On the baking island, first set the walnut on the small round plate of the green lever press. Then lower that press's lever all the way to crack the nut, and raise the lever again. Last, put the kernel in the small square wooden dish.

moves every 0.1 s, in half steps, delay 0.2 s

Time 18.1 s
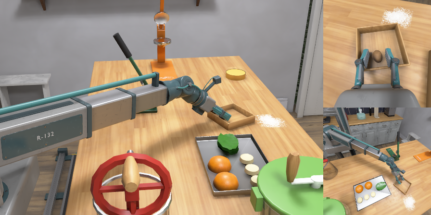C526 R555667575572562532540500409044e496629539

hold
hold
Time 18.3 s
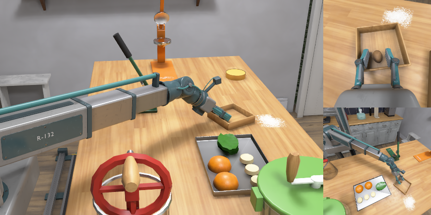C526 R555667575572562532540500409044e497629539

hold
hold
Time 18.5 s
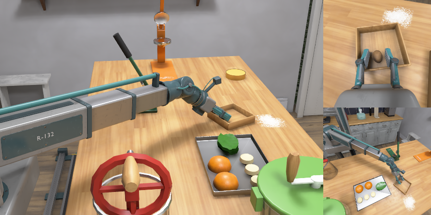C526 R555667575572562532540500409037e497629539

hold
hold
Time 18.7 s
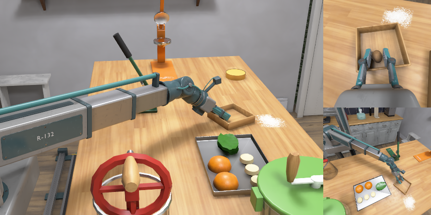C526 R555667575572562532540500409030e497629539

hold
R496484497
R488464496
R473436494498498498500
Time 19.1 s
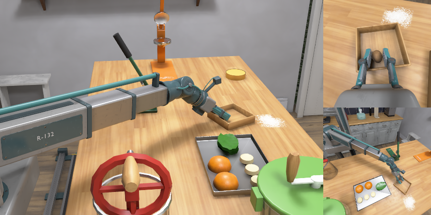C526 R555667575572562532540500409030e497629539

R450420493
R420424495499496496500
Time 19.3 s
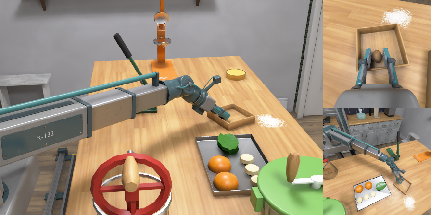C526 R554664575572562532540500409030e495625538

R391440499499494496500
R368462504499492494500
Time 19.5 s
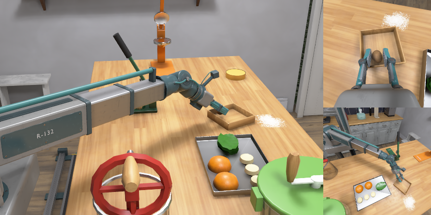C526 R551659574572561532541499409030e493623538

R358478506497492494500
R355490510497490494500
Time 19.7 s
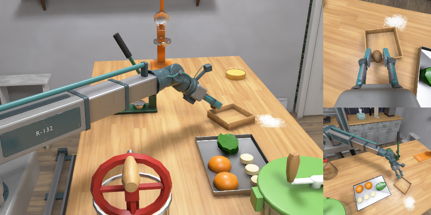C526 R544653574572561533542499409030e486618537

R355498512497490495500
R355502514498488498500
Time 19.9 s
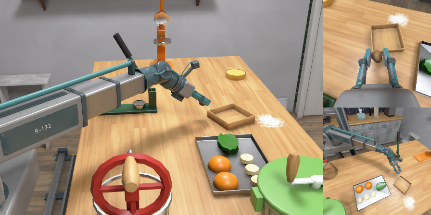C526 R533651575573560534544497410030e476616536

R355504514498488498500
R353504514500488500500
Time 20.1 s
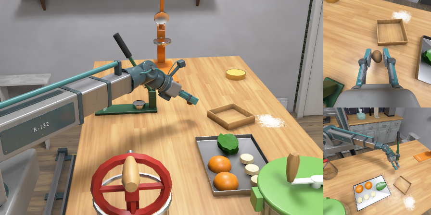C526 R518651576573559536547495412030e460617535

R353504514499488504500
R354504516499488506500
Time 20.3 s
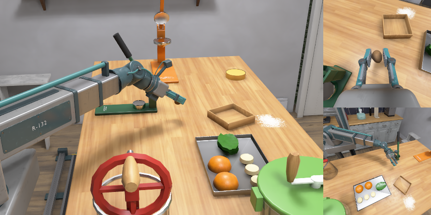C526 R510651577572558537549495413030e455617534

R354504520501488508500
R357506528503486506500
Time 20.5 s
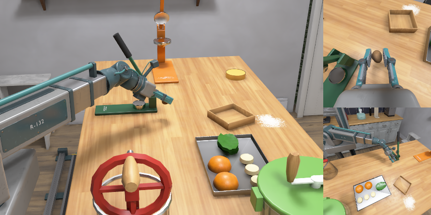C526 R498651578571558540552495415030e445617533

R361510537506484503500
R384518552506484499500
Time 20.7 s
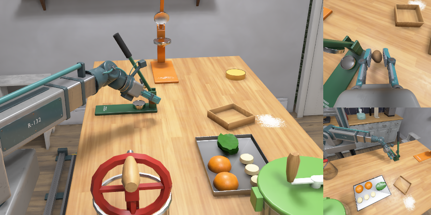C526 R486651579568560542555496416030e437617533

R414524565508484497500
R457524563
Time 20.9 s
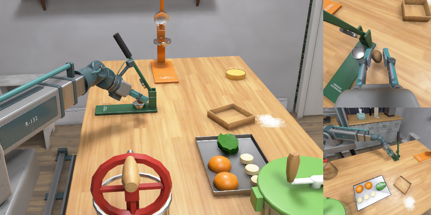C526 R475652582566560545558497419030e428617533

R491520551504492499500
R506512531502496500500
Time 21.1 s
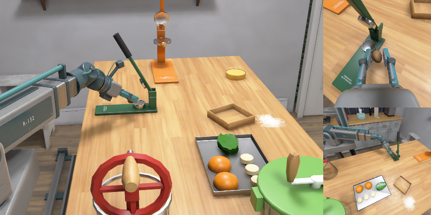C526 R467654587565558549561498421030e422619535

hold
hold
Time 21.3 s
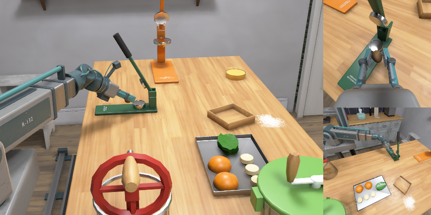C526 R465656591564557551563499423030e421621538

hold
hold
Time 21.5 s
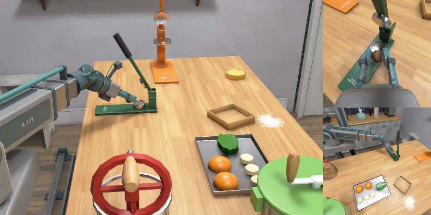C526 R466656593563557552564500423030e422622540

R511504508
R522506517
R534510529
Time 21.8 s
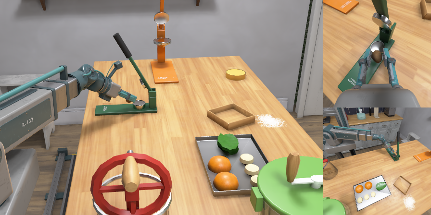C526 R466656593563557552564500423030e422622540

R540512534
R536514531
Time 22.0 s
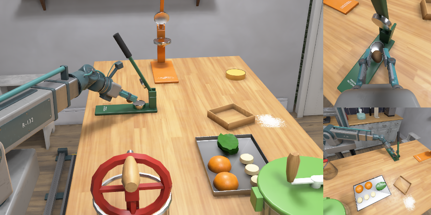C526 R467657594563557552564500423030e423622541

R529514524
R518516515
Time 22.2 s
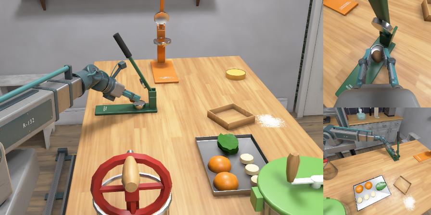C526 R470658597563557552564500423030e426623543

R509516507
R504514503
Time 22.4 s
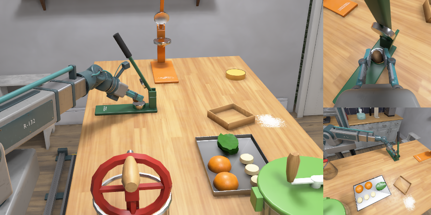C526 R473659599563557552564500423030e428624546

R502508500500498500515
hold
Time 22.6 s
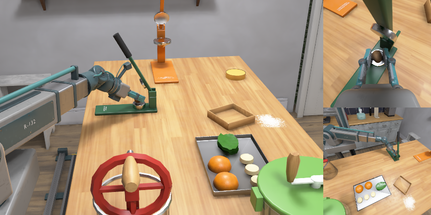C526 R474660600563557552564500423030e429625547

R500502500
hold
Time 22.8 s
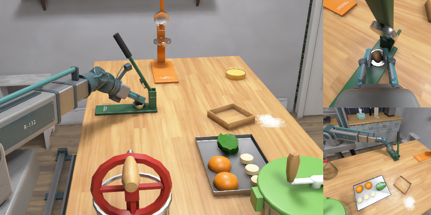C526 R474661600563557553564500423030e430626547

hold
hold
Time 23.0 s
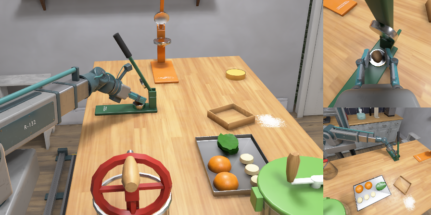C526 R474661600563557553565500424045e430626546

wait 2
R487496490
R475488478
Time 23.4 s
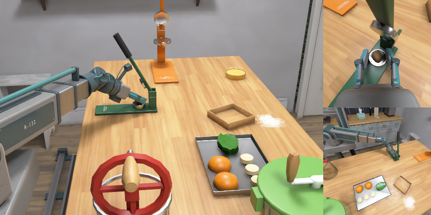C526 R474661600563557553565500424045e430626546

R453476463500502502500
R436462453500506502500
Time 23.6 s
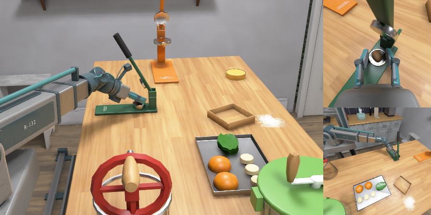C526 R473661599563557553565500424045e429626546

R423440457498512502500
R419418470498520502500
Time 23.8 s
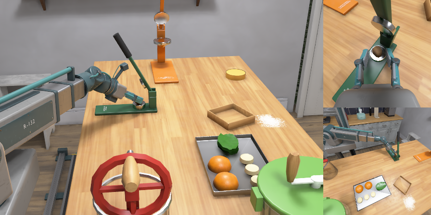C526 R468658595563558552564500423045e424623542

R421400489497528504500
R427390502499536504500
